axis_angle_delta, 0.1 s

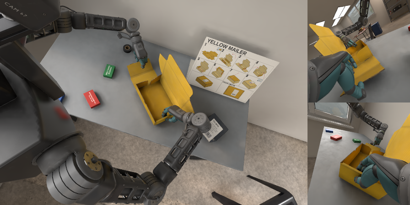R 451 -252 55, -27 10 -96, 11 99 7, 3, tips 19 41 122, 25 60 124, 7 58 123, -10 44 55. L 541 106 46, -7 -29 -95, 20 93 -30, 31, tips 16 -15 108, 16 -78 108, 6 -44 74, -10 -41 66. Base. Camera 163 -304 913, 31 18 -93, 77 -62 14

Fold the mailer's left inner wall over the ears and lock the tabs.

right position: -0.3 0.0 -0.6; rotation: -0.54 0.84 0.05 0.7; gripper: 0.0; thumb: 0.2 3.1 -1.8; index: -0.3 -1.4 -0.6; middle: -0.2 -1.7 -0.9; ring: 0.0 0.0 0.0
left position: -0.8 -2.6 2.0; rotation: -0.97 0.22 0.00 6.8; gripper: 2.7; thumb: -0.1 -0.4 -0.2; index: 0.0 0.0 0.0; middle: 0.0 0.0 0.0; ring: 0.0 0.0 0.0
base: 0.0 0.0 0.0
